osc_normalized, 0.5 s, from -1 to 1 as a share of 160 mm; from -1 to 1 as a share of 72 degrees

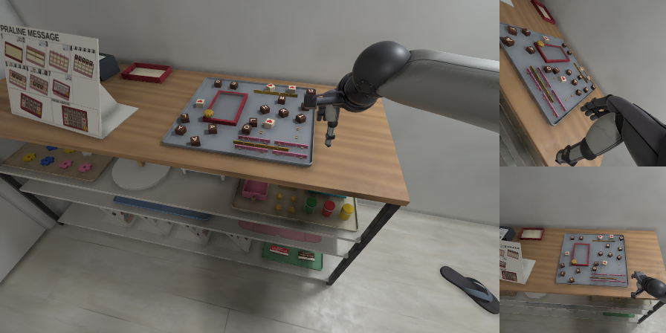R 534 -158 999, 0 1 -100, 100 -2 0, 71, tips 13 -3 104, 18 80 105, 3 82 105, -10 82 102. Base. Head 1 48. Camera 129 0 1321, 67 1 -74, 1 -100 0

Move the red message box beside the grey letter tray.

[0.440, -0.463, 0.000, 0.107, -0.035, -0.200, -0.04, 0.001, 0.057, 0.001, -0.001, -0.042, 0.001, 0.001, -0.047, 0.001, 0.001, -0.079, 0.001, 0.000, 0.000, 0.000, 0.000, 0.000]
